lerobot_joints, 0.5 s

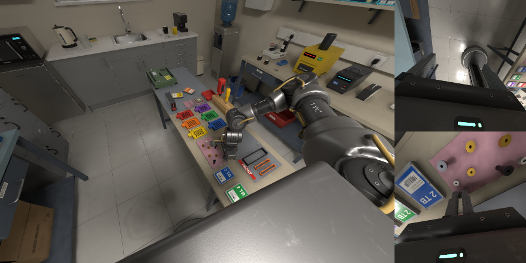R joints 82 45 -122 114 -57 -19 -100, 397 -319 31, 0 0 -100, 97 -26 0, 10. L joints -30 139 34 103 -72 38 136, 477 416 437, 0 0 -100, 0 -100 0, 110. Torso joints 871. Base. Camera 122 -30 702, 59 -25 -77, -39 -92 0
{"right_j1.pos": 82.4, "right_j2.pos": 45.5, "right_j3.pos": -122.1, "right_j4.pos": 114.3, "right_j5.pos": -57.0, "right_j6.pos": -19.3, "right_j7.pos": -100.4, "right_grip.pos": 9, "left_j1.pos": -29.6, "left_j2.pos": 139.2, "left_j3.pos": 33.8, "left_j4.pos": 102.6, "left_j5.pos": -72.4, "left_j6.pos": 38.5, "left_j7.pos": 135.9, "left_grip.pos": 100, "t1.pos": 870.8, "forward.pos": 0.0, "left.pos": 0.0, "turn_left.pos": 0.0}

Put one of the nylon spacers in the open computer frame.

{"right_j1.pos": 89.3, "right_j2.pos": 52.0, "right_j3.pos": -120.2, "right_j4.pos": 110.1, "right_j5.pos": -60.9, "right_j6.pos": -10.5, "right_j7.pos": -106.1, "right_grip.pos": 7, "left_j1.pos": -29.7, "left_j2.pos": 139.3, "left_j3.pos": 33.9, "left_j4.pos": 102.6, "left_j5.pos": -72.4, "left_j6.pos": 38.5, "left_j7.pos": 135.9, "left_grip.pos": 100, "t1.pos": 870.8, "forward.pos": 0.0, "left.pos": 0.0, "turn_left.pos": 0.0}
